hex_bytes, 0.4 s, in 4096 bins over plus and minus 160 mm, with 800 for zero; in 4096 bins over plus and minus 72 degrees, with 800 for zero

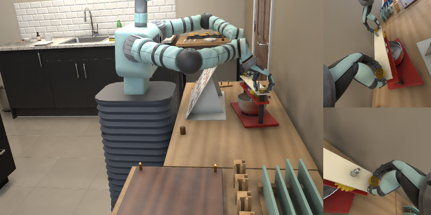R 397 431 1237, 0 100 0, 94 0 -34, 31, tips 13 18 104, 20 61 105, 5 61 105. L 395 432 1495, 0 100 1, -42 -1 91, 30, tips 13 -18 104, 20 -60 105, 6 -62 105. Base. Camera 605, -3 36 93, 100 7 0

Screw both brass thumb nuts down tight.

800800800800800800E7A8027F18018007BA8018007B9801800800800800800800B6F8027DD80D7F57D98077F3802802800800800
